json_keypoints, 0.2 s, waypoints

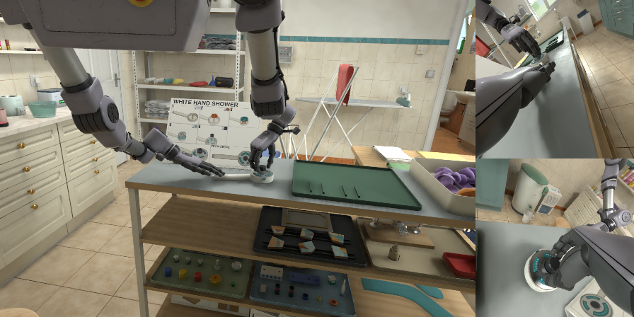R 477 -307 58, 2 1 -100, -57 82 -1, 41, tips 15 19 124, 23 75 126, 5 75 125, -11 40 66, -27 38 59. L 437 -57 -9, -5 -22 -97, -12 97 -21, 30, tips 55 -104 74, 30 -143 97, 5 -153 102, -20 -144 98, -44 -120 88. Base. Camera -590 -206 459, 94 0 -33, 1 -100 3
{"right": {"points": [474.8, -307.6, 178.0, 494.5, -331.8, 58.2, 460.0, -282.0, 57.8], "thumb": [14.8, 19.0, 124.1], "index": [23.0, 74.6, 125.7], "middle": [5.0, 74.5, 125.4], "ring": [-11.3, 40.1, 65.6], "little": [-27.1, 37.8, 59.0]}, "left": {"points": [443.2, -31.3, 108.3, 434.1, -33.3, -13.8, 440.1, -81.3, -3.5], "thumb": [55.4, -103.9, 74.1], "index": [30.3, -143.4, 96.6], "middle": [5.0, -153.5, 101.8], "ring": [-20.1, -144.2, 98.1], "little": [-43.8, -119.9, 88.3]}, "base": [0.0, 0.0, 0.000]}

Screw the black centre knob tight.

{"right": {"points": [476.1, -306.6, 179.3, 503.0, -320.7, 59.4, 451.1, -290.2, 59.2], "thumb": [15.3, 18.8, 124.0], "index": [23.2, 74.1, 125.7], "middle": [5.0, 74.4, 125.4], "ring": [-11.5, 40.7, 65.6], "little": [-27.5, 38.3, 58.6]}, "left": {"points": [442.4, -33.4, 103.7, 432.8, -38.5, -17.1, 437.0, -72.2, -11.1], "thumb": [55.5, -103.9, 74.0], "index": [30.4, -143.4, 96.7], "middle": [4.0, -139.5, 114.9], "ring": [-20.2, -144.4, 97.9], "little": [-43.8, -122.1, 85.0]}}
